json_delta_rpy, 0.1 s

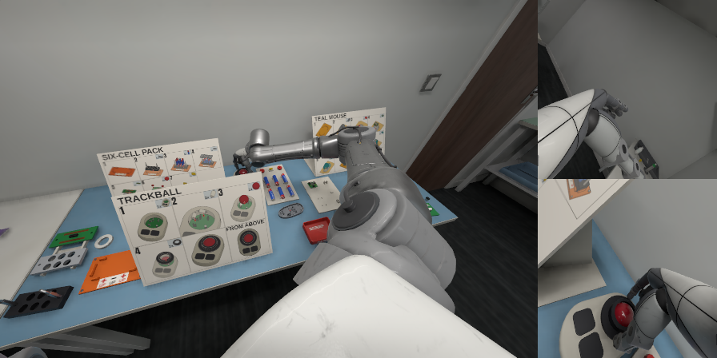R 668 -451 59, -1 1 -100, 100 3 -1, 46, tips 12 8 134, 16 93 136, 7 47 80, -11 44 72. L 458 413 513, 91 42 -9, 42 -91 0, 104, tips 9 10 133, 25 -112 135, 6 -113 135, -11 -113 131. Base. Head -46 43. Camera 113 -62 639, 50 -52 -69, -72 -70 0

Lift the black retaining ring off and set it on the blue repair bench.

{"right": {"position": {"x": 1.0, "y": 0.0, "z": -0.5}, "rotation": {"roll": -0.2, "pitch": -0.1, "yaw": -3.9}}, "left": {"position": {"x": 0.1, "y": 0.3, "z": -0.1}}}
